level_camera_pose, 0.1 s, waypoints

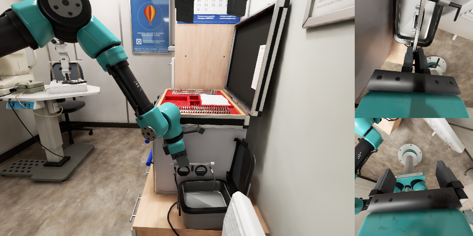R 50 -66 351, 0 100 0, 70 0 -71, 94. L 27 382 595, 33 94 2, 8 0 -100, 9. Camera 1127, 0 33 94, 100 -1 0
R513483338500600500570500429094 L507596399533594502508500400009

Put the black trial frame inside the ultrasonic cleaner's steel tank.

L507598400534594502508500400000
